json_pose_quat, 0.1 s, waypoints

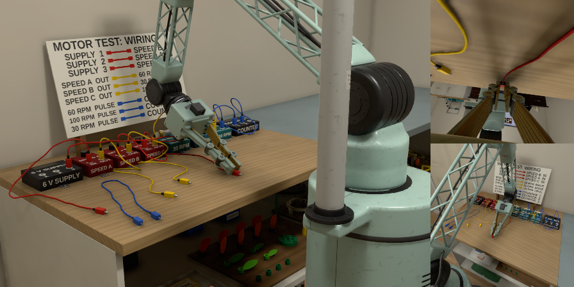R 460 -22 27, -85 0 -53, 0 -100 0, 12. Camera -522 988 489, 69 -67 -27, -70 -71 -2
{"arm": {"position": [0.460, -0.022, 0.027], "rotation": [0.000, 0.874, -0.002, -0.485], "gripper": 0.012}}

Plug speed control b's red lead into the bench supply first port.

{"arm": {"position": [0.464, -0.016, 0.045], "rotation": [-0.030, 0.894, -0.019, -0.447], "gripper": 0.000}}
